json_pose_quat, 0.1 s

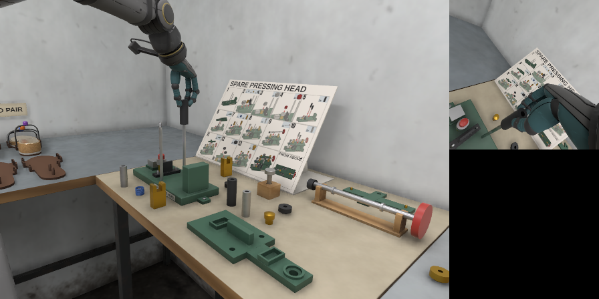R 585 300 1036, 2 7 -100, 96 26 4, 14, tips 14 25 105, 17 54 106, 3 51 105. Base. Camera 164 -355 1117, 63 73 -25, 76 -65 3
{"arm": {"position": [0.585, 0.300, 1.036], "rotation": [0.014, -0.607, -0.794, -0.033], "gripper": 0.014, "thumb": [0.014, 0.025, 0.105], "index": [0.017, 0.054, 0.106], "middle": [0.003, 0.051, 0.105]}, "base": [0.000, 0.000, 0.000]}

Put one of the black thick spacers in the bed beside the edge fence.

{"arm": {"position": [0.585, 0.300, 1.032], "gripper": 0.000, "thumb": [0.013, 0.035, 0.102], "index": [0.018, 0.048, 0.104], "middle": [0.004, 0.047, 0.104]}}
